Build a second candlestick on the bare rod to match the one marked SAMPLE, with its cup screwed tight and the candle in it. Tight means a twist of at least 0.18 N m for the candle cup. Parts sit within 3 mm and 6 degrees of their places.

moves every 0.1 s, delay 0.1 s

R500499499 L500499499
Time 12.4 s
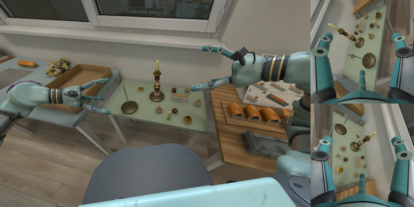C548 R551548333440547564561476575142t500418647i571541647m429541647e632574290 L446583338581542541534524409142t500582647i571459647m429459647e370582254 E493548

Re505495495
Re513487486
Re520479478
Re521474475
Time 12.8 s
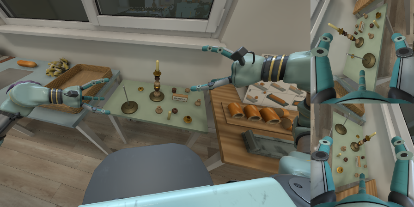C548 R551549333440547564561476575142t500418647i571541647m429541647e636570286 L446583338581542541534524409142t500582647i571459647m429459647e370582254 E493548

Re520474475
Re517472476
Re513473479
Re512475480
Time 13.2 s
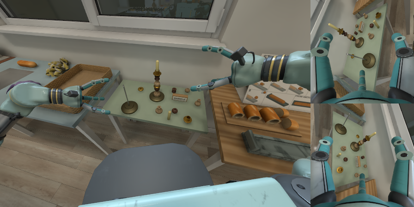C548 R551548334440547564562476575142t500418647i571541647m429541647e642559277 L445583338581542541534524409142t500582647i571459647m429459647e370582254 E493548

Re509477483
Re507480486
Re506481488
Re504485490 Le500499501
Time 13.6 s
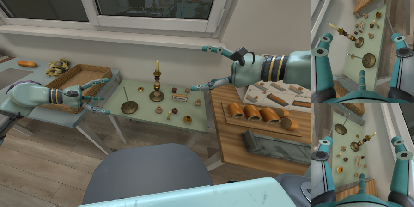C548 R551549334440547564562476575142t500418647i571541647m429541647e645551272 L445583338581542541534524409142t500582647i571459647m429459647e370582254 E493548

Re503487492 Le500500501
R500499498e501491494
Re500493496
hold
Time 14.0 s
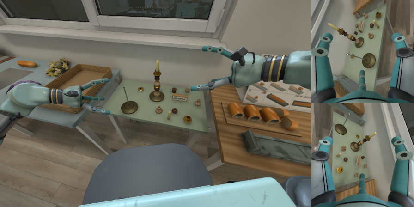C548 R551548333440547564562476575142t500418647i571541647m429541647e646547269 L445583338581542541534524409142t500582647i571459647m429459647e370582254 E493548

hold
hold
R500491499
R501482499
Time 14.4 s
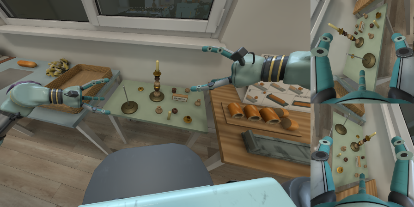C548 R551548333440547564562476575142t500418647i571541647m429541647e646547269 L445583338581542541534524409142t500582647i571459647m429459647e370582254 E493548

R501473500499500500500
R502470501497501501500
R505473502495501501500
R509479504493502502500
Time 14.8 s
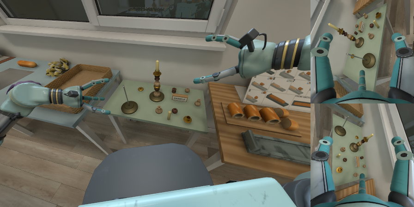C548 R552539334440549563562479575142t500418647i571541647m429541647e644545274 L445583338581542541534524409142t500582647i571459647m429459647e370582254 E493548

R513483507490502502500
R516484510488503503500
R514487509488503502500
R510491506491503502500
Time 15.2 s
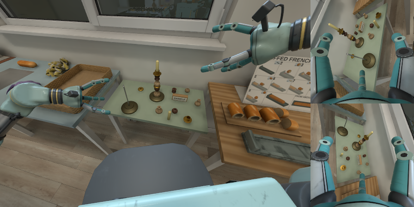C548 R557533337440555558565491575142t500418647i571541647m429541647e642543278 L445583338581542541534524409142t500582647i571459647m429459647e370582254 E493548

hold
hold
hold
hold
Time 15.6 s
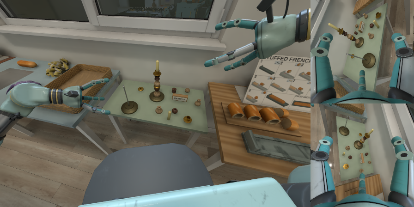C548 R559532338441557557566495575142t500418647i571541647m429541647e642542279 L445583338581542541534524409142t500582647i571459647m429459647e370582254 E493548

hold
R500498499
hold
hold
R501498498
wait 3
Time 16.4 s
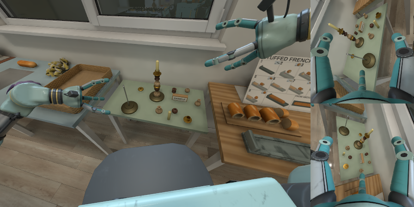C548 R559532338441557557566495575142t500418647i571541647m429541647e642542279 L445583338581542541534524409142t500582647i571459647m429459647e370582254 E493548

B502502500
B508510502
R498499500 B517520504
B526530506
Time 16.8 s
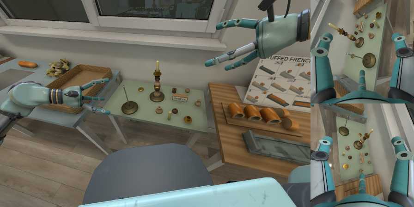C548 R559532338440556557566495575142t500418647i571541647m429541647e638542282 L445582338581543541534524409142t500582647i571459647m429459647e366582256 E493548

B534538508
B539544509
B540547509
B540547509
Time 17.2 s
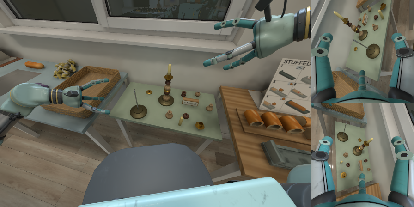C548 R558532338441557556566495575142t500418647i571541647m429541647e639542282 L445584338581542541534524409142t500582647i571459647m429459647e367582255 E493548

B538545508
B534539507
B527532506
B519522505
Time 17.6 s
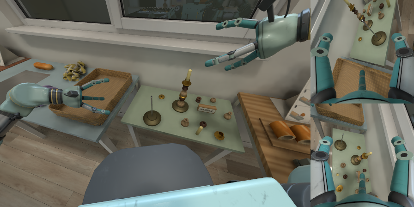C548 R559532337441557557566495575142t500418647i571541647m429541647e641542279 L446583338581542541534524409142t500582647i571459647m429459647e369581254 E493548

B510512503
hold
hold
hold
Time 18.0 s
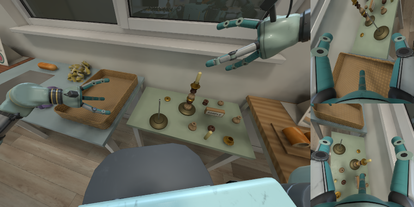C548 R559532337441557557566495575142t500418647i571541647m429541647e643542277 L446583337581542541534524409142t500582647i571459647m429459647e370581253 E493548

hold
hold
hold
hold
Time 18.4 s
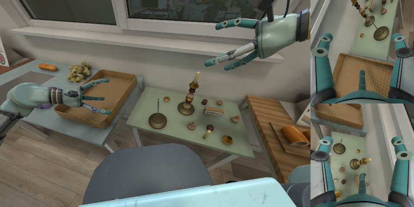C548 R559532338441557557566495575142t500418647i571541647m429541647e642542279 L446583338581542541534524409142t500582647i571459647m429459647e370582254 E493548

hold
L501498498
hold
hold
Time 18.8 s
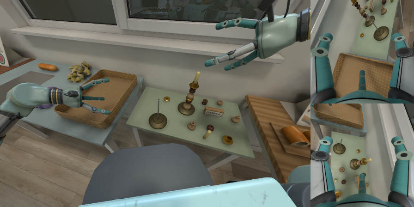C548 R559532338441557557566495575142t500418647i571541647m429541647e642542279 L446583338581542541534524409142t500582647i571459647m429459647e370582254 E493548

E497500
E479500
E452500
E427500
E420500
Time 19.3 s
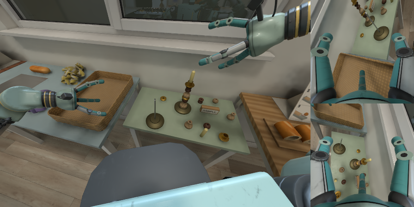C548 R546532343435557550558495582142t500418647i571541647m429541647e636542294 L434583330576542550544524413142t500582647i571459647m429459647e368582238 E487548

E435500
hold
hold
hold
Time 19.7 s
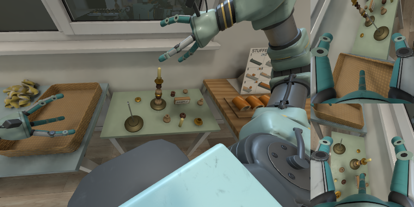C548 R516532350424557531535495594142t500418647i571541647m429541647e615542325 L411583309560542568564524427142t500582647i571459647m429459647e370582203 E472548

hold
hold
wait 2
L506493501501501504500t500492500i493504500m507504500
L515488504502503509500t500488500i489506500m511506500
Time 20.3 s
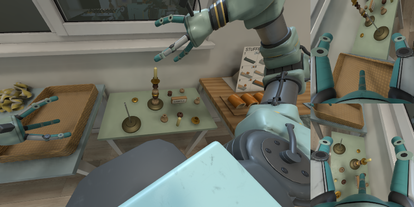C548 R515532350424557530534495594142t500418647i571541647m429541647e614542326 L410583308559543568565525428142t500581647i570460647m430460647e371581202 E471548

L531486510502506515500t500489500i490506500m510506500
L545488515502507518500t500491500i491505500m509505500
L557492519502508518500t500494500i490506500m510506500
L562495521503508518500t500495500i490506500m510506500
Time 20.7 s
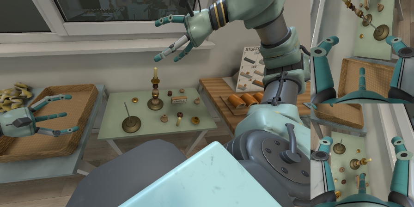C548 R515532350424557530534495594142t500418647i571541647m429541647e614542326 L424579313555553565552539424116t500567647i557467647m443467647e370578215 E471548

L564498521503508518500t500495500i491505500m509506500
L564500520502509518500t500493500i490506500m510506500
L564503519502510518500t500492500i490506500m510506500
L564505519502511519500t500492500i490506500m510505500e529483575
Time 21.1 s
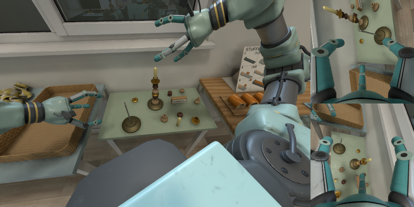C548 R515532350424557530534495594142t500418647i571541647m429541647e614542326 L447580321549563560533551420093t500559647i545474647m455474647e374574241 E471548

L564508518501511519500t500492500i490506500m510506500
L564510518501512519500t500492500i490506500m510506500
L563513517500512518500t500491500i489506500m511506500
L562515516500512517500t500491500i495503500m505503500
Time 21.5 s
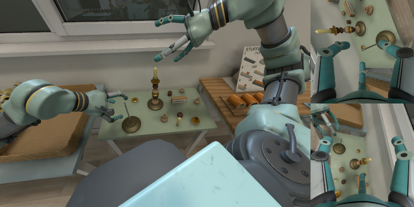C548 R515532350424557530534495594142t500418647i571541647m429541647e614542326 L471584328541573554508556418069t500549647i534481647m466481647e388566266 E471548

L561518516500512516500t500488500i495503500m505503500e555484554
L560521515500512516500t500488500e557486548
L560524515500511514500t500497499i494503498m506503498e557481542
L558527514499511513500t500486496i481511493m519511493e557480536
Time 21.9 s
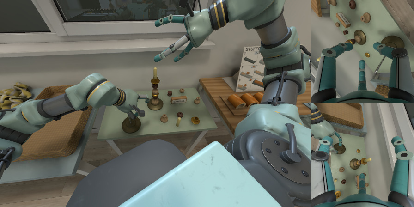C548 R515532350424557530534495594142t500418647i571541647m429541647e613542326 L493593334533581548484555418053t500537647i529484647m471484647e408559285 E471548

L553533515499511512500t500495499i495503499m505502499e557483530
L548539515499510512500t500485496i486508494m514508494e555493524
L540546515499509510500t500503502i510494503m490494503e550499518
L532550514499508508500e544508513
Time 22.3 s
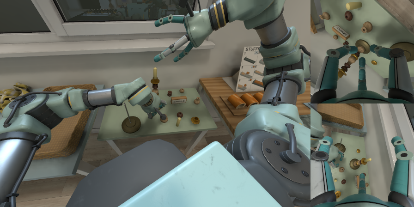C548 R514532350424557530534495594142t500418647i571541647m429541647e613542326 L511607340526587543466550420027t500526644i517490642m483490642e428555295 E471548

L522548512499507506500i512493504e533518507
L514542509500505505500
L507531506500503503500
L504521503
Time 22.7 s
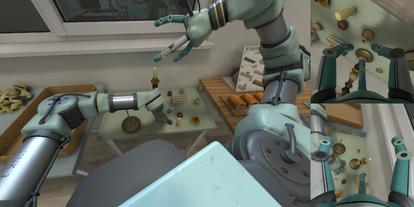C548 R514532350424557530534495594142t500418647i571541647m429541647e613542326 L517623344523589540457546423049t500533647i528484646m472484646e438561296 E471548

L501511501500501501500
hold
hold
L500498498
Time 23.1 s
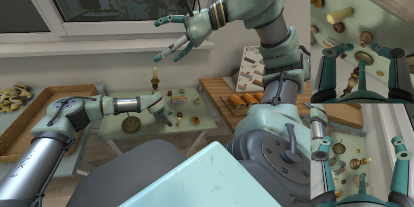C548 R514532350424557530534495594142t500418647i571541647m429541647e613542326 L518627344522589540455545423050t500533647i528484646m472484646e440562297 E471548

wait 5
L499497498
hold
L499497498
hold
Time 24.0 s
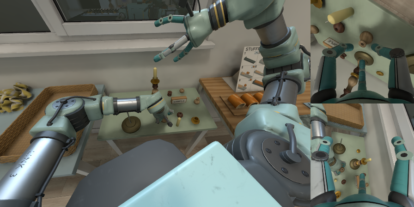C548 R514532350424557530534495594142t500418647i571541647m429541647e613542326 L518626344522589540455545423050t500533647i528484646m472484646e439562297 E471548

hold
L500504497
L501511497500500499500
L501520498
L502526500
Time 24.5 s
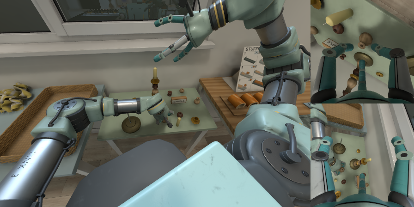C548 R514532350424557530534495594142t500418647i571541647m429541647e613542326 L518630344523589539456546423050t500533647i528484646m472484646e439565296 E471548

L502526502
L503522503
L502516502
L502510501
